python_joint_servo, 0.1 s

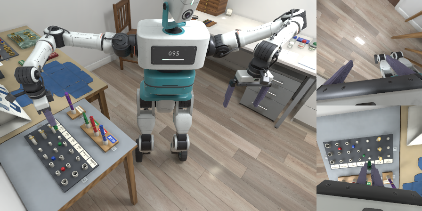R joints 57 99 -56 101 -85 90 -117, 332 -553 139, 1 0 -100, -87 -50 -1, 15. L joints -17 119 34 126 121 -84 48, 328 295 242, 0 0 -100, 0 -100 0, 128. Torso joints 345. Base. Camera 919 -120 831, -70 6 -71, 4 100 4
right.servo_j([0.996, 1.726, -0.985, 1.758, -1.486, 1.565, -2.038])
right.gripper.move(0.015)
left.servo_j([-0.300, 2.085, 0.597, 2.205, 2.109, -1.472, 0.838])
left.gripper.move(0.128)
torso.move(0.345)
base.move(0.000, 0.000, 0.000)

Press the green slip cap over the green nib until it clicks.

right.servo_j([1.137, 1.744, -0.980, 1.850, -1.454, 1.703, -1.961])
right.gripper.move(0.000)
left.servo_j([-0.301, 2.084, 0.596, 2.206, 2.107, -1.471, 0.838])
